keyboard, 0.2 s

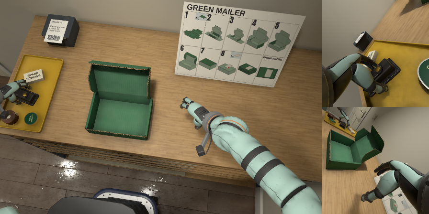R 98 760 249, -10 99 14, -52 -17 83, 68, tips 12 -1 105, 18 80 105, 4 79 105. L -555 929 394, 4 99 9, -37 10 -92, 57, tips 13 -4 104, 18 -75 106, 3 -74 105. Base. Camera 950, 0 94 35, 100 0 0

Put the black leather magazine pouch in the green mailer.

R> x1 L> x7 thumb 0 -6 0 index 0 4 0 middle 0 5 0
